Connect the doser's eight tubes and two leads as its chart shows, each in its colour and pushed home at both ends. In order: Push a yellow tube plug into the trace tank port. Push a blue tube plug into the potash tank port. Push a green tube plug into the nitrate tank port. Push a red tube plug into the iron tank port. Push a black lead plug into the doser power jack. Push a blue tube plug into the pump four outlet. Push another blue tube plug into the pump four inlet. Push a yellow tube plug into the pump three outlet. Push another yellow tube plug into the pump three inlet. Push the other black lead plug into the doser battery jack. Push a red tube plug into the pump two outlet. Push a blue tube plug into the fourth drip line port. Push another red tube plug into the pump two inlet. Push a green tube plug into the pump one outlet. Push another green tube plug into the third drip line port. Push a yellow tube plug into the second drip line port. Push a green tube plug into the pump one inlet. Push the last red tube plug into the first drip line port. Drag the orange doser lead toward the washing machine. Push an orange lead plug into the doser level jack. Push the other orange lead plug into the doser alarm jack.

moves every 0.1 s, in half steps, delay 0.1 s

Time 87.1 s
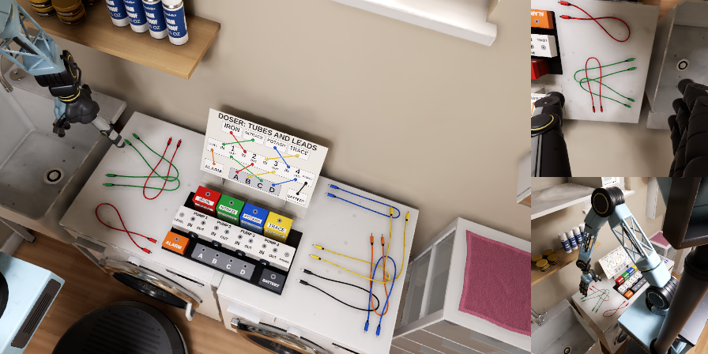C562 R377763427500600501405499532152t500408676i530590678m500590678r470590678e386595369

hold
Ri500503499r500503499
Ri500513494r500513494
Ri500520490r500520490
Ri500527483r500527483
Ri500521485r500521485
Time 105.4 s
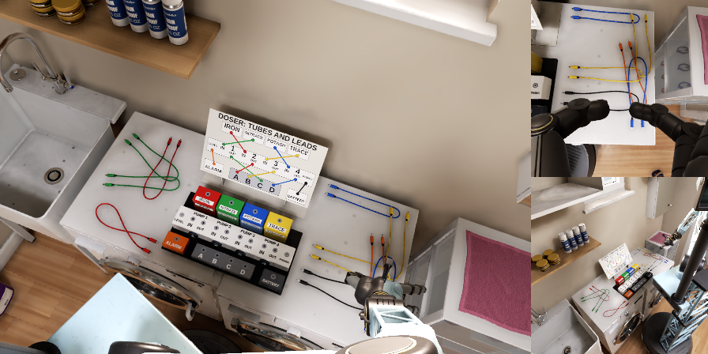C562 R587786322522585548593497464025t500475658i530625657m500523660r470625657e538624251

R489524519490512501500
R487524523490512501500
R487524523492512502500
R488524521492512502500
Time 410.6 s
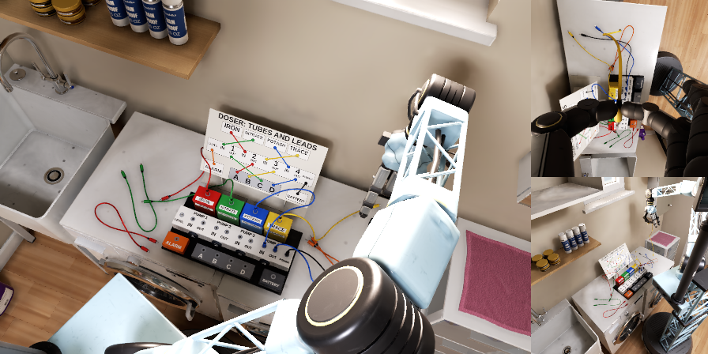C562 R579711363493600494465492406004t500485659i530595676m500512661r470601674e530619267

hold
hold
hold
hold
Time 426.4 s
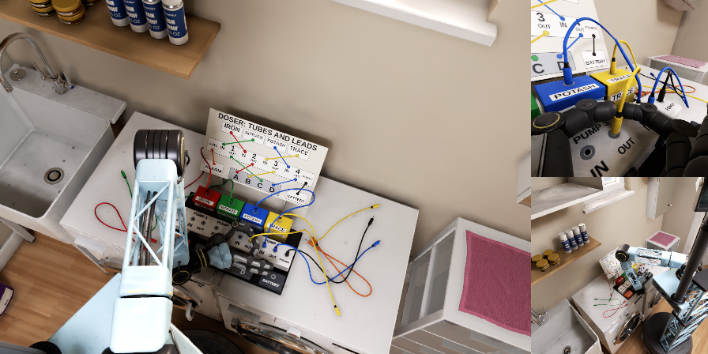C562 R504828369590509543543497410001t500485656i530620661m500509658r470620661e444714380

Rt500511495i500492506m500482490r500492506
R498502499t500510496i500492505m500486492r500492505
R493504501i500492505m500485491r500492505
R491506500t500510495i500492505r500492505
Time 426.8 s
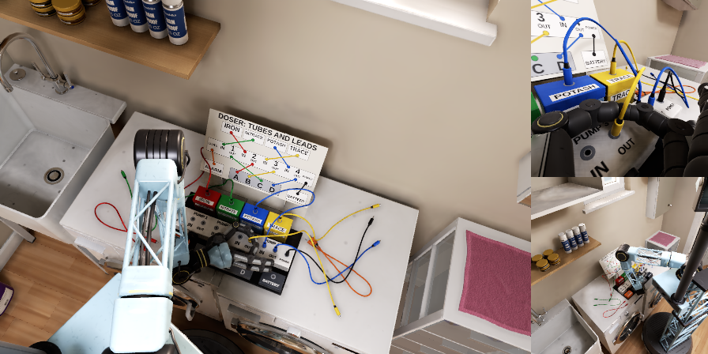C562 R504828370590509543543497410000t500489655i530610668m500505657r470610668e444714380

R494508499t500511494i500492505m500483490r500492505
R497510498i500492504r500492504
R498512499r500494503
R500512500i500496502m500482489r500496502
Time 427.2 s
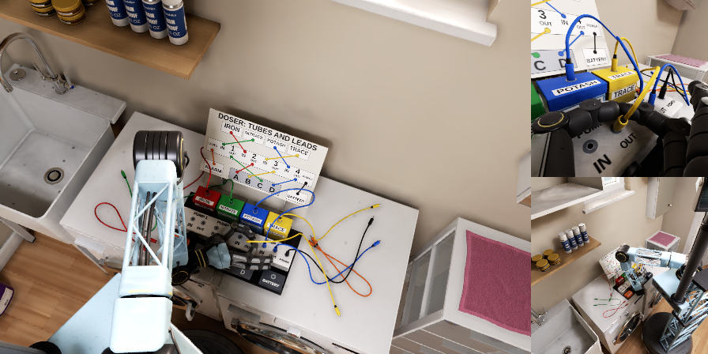C562 R503830369590509543543497410000t500489656i530600674m500506658r470600674e443716380

R500510500i500497501r500496502
Ri500497501r500497501
hold
hold
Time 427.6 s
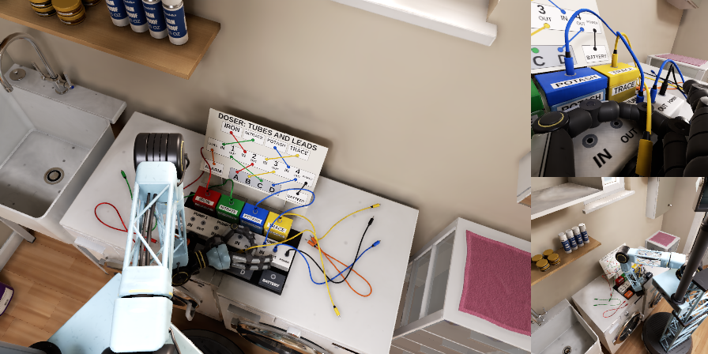C562 R503832369590509543543496410000t500489656i530595676m500506658r470597675e443718380

R500500500
hold
hold
hold
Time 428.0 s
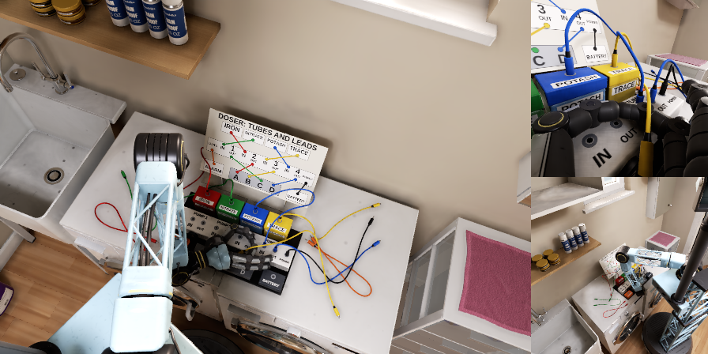C562 R503832369590509543543496410000t500489656i530594676m500506658r470597675e443718380

hold
hold
hold
hold
R500492500
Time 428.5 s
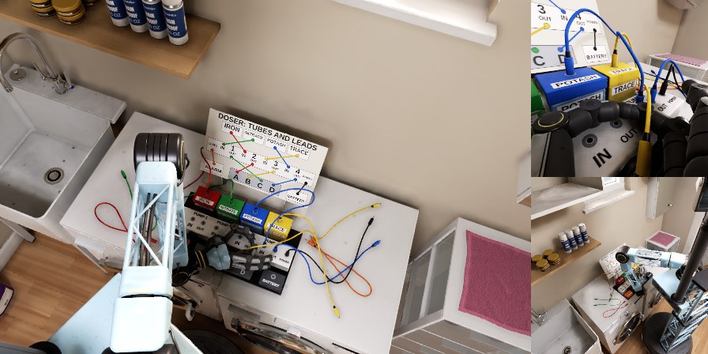C562 R503832369590509543543496410000t500489656i530594676m500506658r470597675e443718380

R500484500t500505496i500507497m500491493r500504498
R499482497t500492500i500520489m500509499r500512494
R499484493t500482501m500521501r500522487
R500490491t500481503i500519487m500523503r500520487
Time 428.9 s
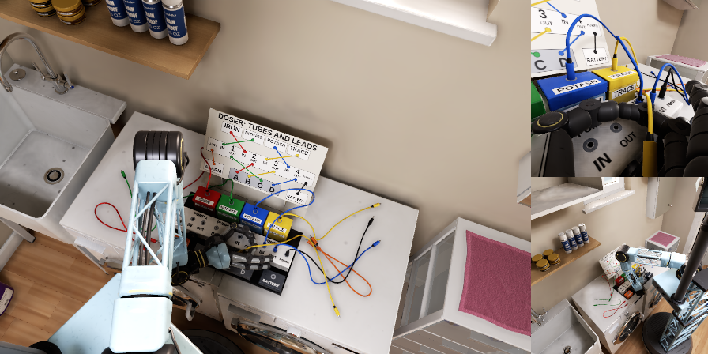C562 R503830369590509543543497410000t500487656i530602673m500507658r470601673e443715380

R503494490t500484503i500515489r500514489
R505498487m500509501r500508493
R507498483
R507500483t500498500m500502500
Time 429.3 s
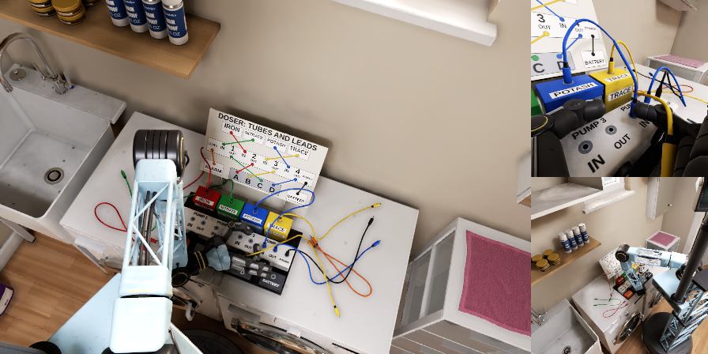C562 R503828367590509543543497410037t500469659i530623658m500529660r470622659e444715380

R509500484t500500499
R508500486r500501499
R507500488
R506500490
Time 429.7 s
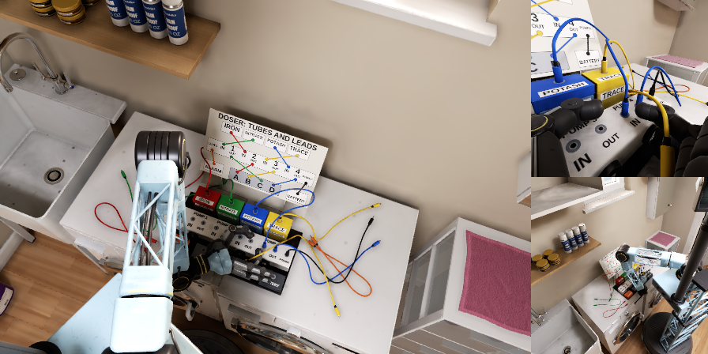C562 R505828364590509543543497410040t500467658i530624657m500531660r470624657e444716380

R506498490
R504498493
hold
hold
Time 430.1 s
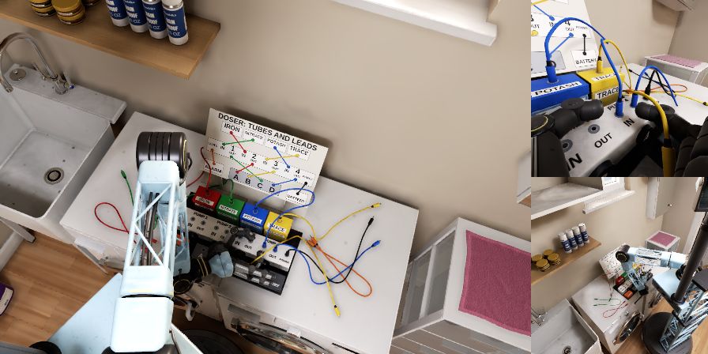C562 R506828362590509543543497410040t500467658i530624657m500531660r470625657e445717380

hold
hold
R502500492t500497500m500503500
R505500487t500494503m500506503
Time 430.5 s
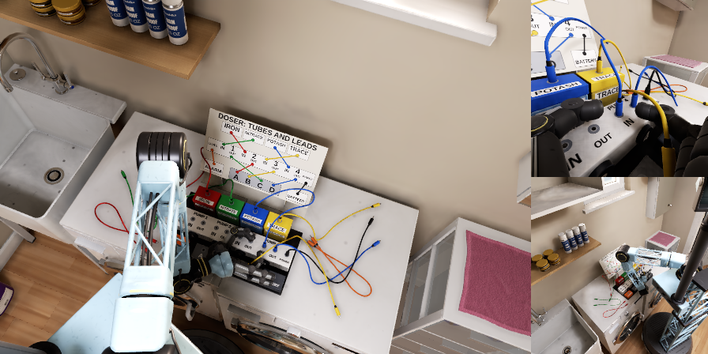C562 R506828362590509543543497410040t500467658i530624657m500531660r470625657e445717380

R510500483t500490509m500510509
R511502481t500492508m500510510
R510504478m500505505
R511504476t500497503m500500501
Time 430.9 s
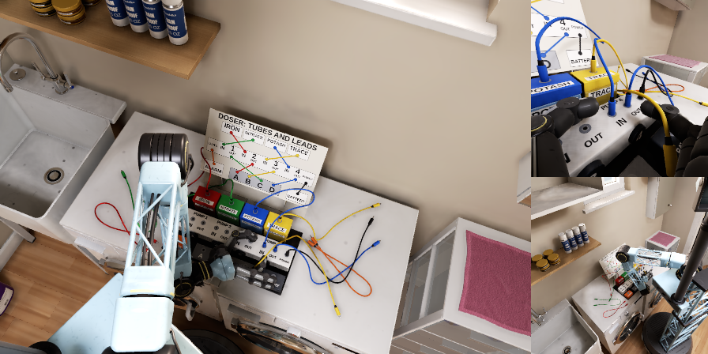C562 R507828359590509543543497410059t500459665i530624657m500541668r470625657e446718380

R511504476e489516499
R510502478t500501499e476514498
R508500482e470514497
R507500483e474512497
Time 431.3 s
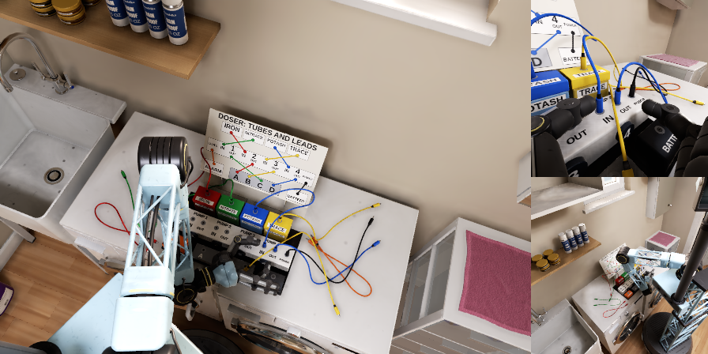C562 R510829353590509543544497410062t500456668i530625657m500541670r470625657e443722379

R506500490t500500499e483508497
R503498495
hold
R501500498
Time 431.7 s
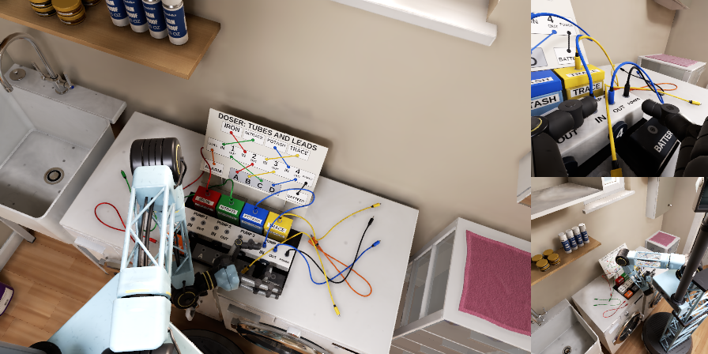C562 R511829352590509543543497410061t500457667i530625657m500541670r470625657e440723379

hold
hold
R497480496
R492462493499500502500t500502498m500498497
R491460495491500516500t500505493m500494492
